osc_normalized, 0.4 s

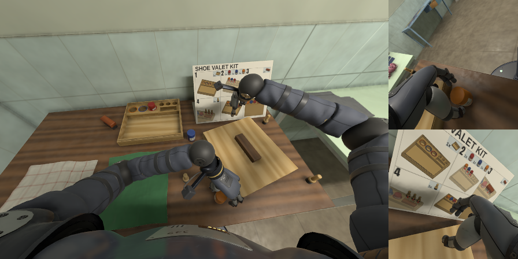R 598 -150 154, 0 0 -100, 99 -17 0, 55, tips 15 12 124, 24 82 125, 6 82 125, -10 40 66, -22 39 59. L 235 -90 66, 0 0 -100, 46 89 0, 58, tips 15 -10 124, 24 -83 125, 6 -83 125, -10 -40 66, -21 -40 59. Base. Head 4 52. Camera 125 5 585, 61 4 -79, 7 -100 0

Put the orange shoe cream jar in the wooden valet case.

[0.000, 0.000, 0.000, 0.000, 0.000, 0.000, -0.14, 0.000, 0.000, 0.000, 0.000, 0.000, 0.000, 0.000, 0.000, 0.000, 0.000, 0.000, 0.000, 0.000, 0.000, 0.000, -0.003, -0.003, -0.091, 0.000, 0.000, 0.000, 0.09, 0.001, -0.030, 0.000, 0.000, 0.038, 0.000, -0.001, 0.039, 0.000, 0.000, 0.000, 0.000, 0.000, 0.000, 0.000, 0.000, 0.000, 0.000, 0.000, 0.000]
